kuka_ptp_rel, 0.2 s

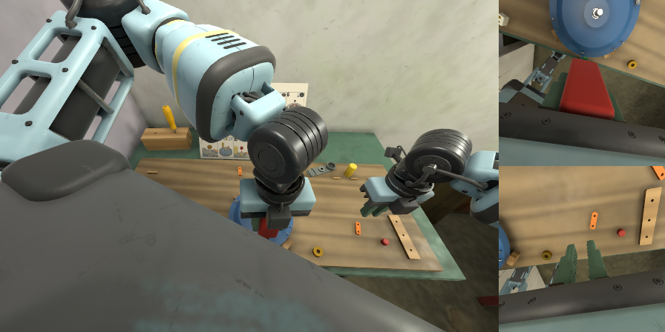R joints 102 37 -95 108 -92 85 -138, 435 -146 149, 0 0 -100, 48 -87 -1, 17. L joints 125 24 -103 134 106 -73 135, 255 66 222, -6 0 -100, 51 -86 -3, 42. Torso joints 493. Base. Camera 113 35 573, 57 30 -77, 46 -89 0

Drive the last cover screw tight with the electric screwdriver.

R: PTP_REL {A1 -0.02, A2 -0.09, A3 0.00, A4 -0.19, A5 0.02, A6 0.01, A7 -0.10}
L: PTP_REL {A1 -0.65, A2 -0.11, A3 -0.74, A4 0.05, A5 -1.11, A6 0.43, A7 0.18}
L: GRIP(31.9)
